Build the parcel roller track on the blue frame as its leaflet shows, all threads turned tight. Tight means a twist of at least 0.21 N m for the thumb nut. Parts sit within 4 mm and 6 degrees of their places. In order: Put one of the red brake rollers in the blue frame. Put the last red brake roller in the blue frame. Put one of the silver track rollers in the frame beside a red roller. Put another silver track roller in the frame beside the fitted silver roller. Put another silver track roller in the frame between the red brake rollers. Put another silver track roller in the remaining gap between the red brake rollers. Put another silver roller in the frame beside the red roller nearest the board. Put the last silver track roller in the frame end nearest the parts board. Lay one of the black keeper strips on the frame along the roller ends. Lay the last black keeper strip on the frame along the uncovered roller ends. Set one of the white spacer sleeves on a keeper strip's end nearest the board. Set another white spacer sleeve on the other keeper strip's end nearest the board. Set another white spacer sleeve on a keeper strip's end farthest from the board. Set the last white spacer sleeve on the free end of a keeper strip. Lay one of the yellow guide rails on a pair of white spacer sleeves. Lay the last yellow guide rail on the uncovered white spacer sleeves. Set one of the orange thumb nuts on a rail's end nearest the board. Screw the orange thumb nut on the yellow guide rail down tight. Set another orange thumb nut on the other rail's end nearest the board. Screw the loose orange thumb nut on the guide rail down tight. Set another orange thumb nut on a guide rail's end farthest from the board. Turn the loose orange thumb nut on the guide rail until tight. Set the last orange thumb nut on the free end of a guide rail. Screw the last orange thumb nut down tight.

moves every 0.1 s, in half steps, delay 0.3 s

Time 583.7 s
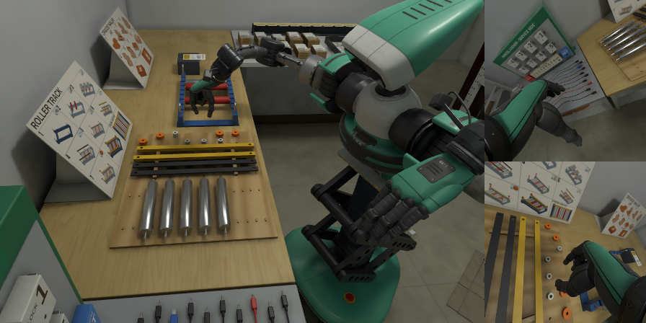C538 R475640494505600495411507545022t515521624i515573626m506543574r490540566l478539559e533610562 L568603347500600500596500527096t515512623i521394624m504394625r487393622l472396602e656608341

R525506395501478501500
R525504395500478503500
R527506393500476503500
R525504395500476503500
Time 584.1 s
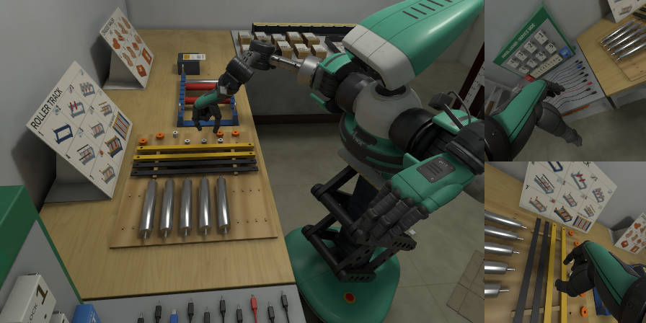C538 R480641471503600497404504528022t515521624i515573626m506543574r490540566l478539559e523609550 L568603347500600500596500527096t515512623i521394624m504394625r487393622l472396602e656608341

R527504396501476501500e475492421
R527508396500476503500e481492421
R525516397500478503500e485502423
R522530410500480503500e491508428
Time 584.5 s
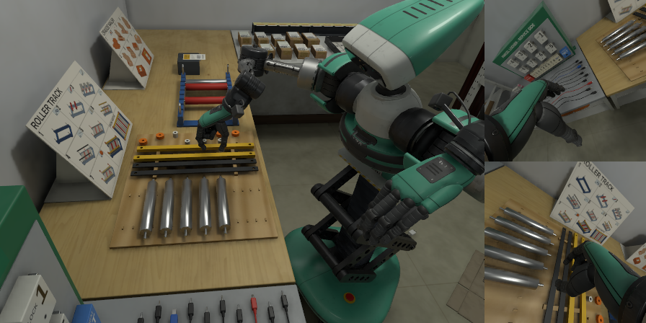C538 R486642448502600499401502511022t515521624i515573626m506543574r490540566l478539559e515608533 L568603347500600500596500527096t515512623i521394624m504394625r487393622l472396602e656608341

R518542426500484503500e494514442
R514548450499488501500e498518462
R509550470
R504538487499498501500
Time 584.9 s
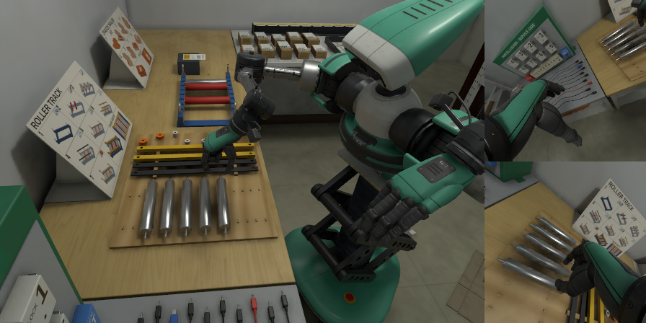C538 R491647427500600500400500495022t515521624i515573626m506543574r490540566l478539559e512608516 L568603347500600500596500527096t515512623i521394624m504394625r487393622l472396602e656608341

R501530496
R501514499
R500504500
R500498500500498500500
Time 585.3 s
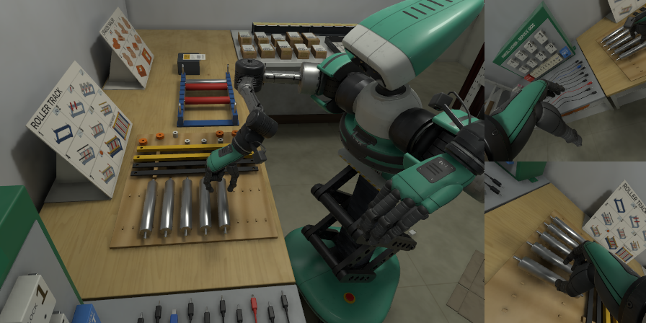C538 R492656421500600500400500491022t515521624i515573626m506543574r490540566l478539559e511612510 L568603347500600500596500527096t515512623i521394624m504394625r487393622l472396602e656608341

hold
hold
hold
hold
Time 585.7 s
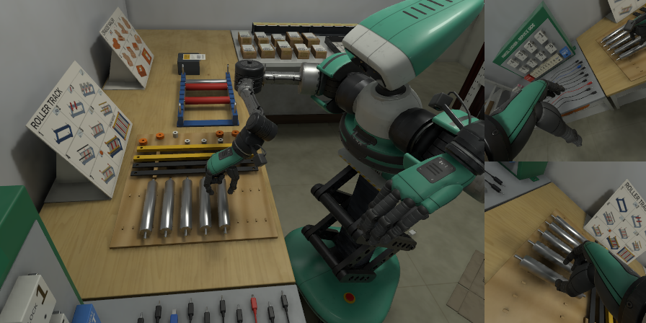C538 R492658421500600500400500490022t515521624i515573626m506543574r490540566l478539559e511613509 L568603347500600500596500527096t515512623i521394624m504394625r487393622l472396602e656608341

R503514506
R507530510
R509540508
R507542507
R504536504
R501528501e500506503
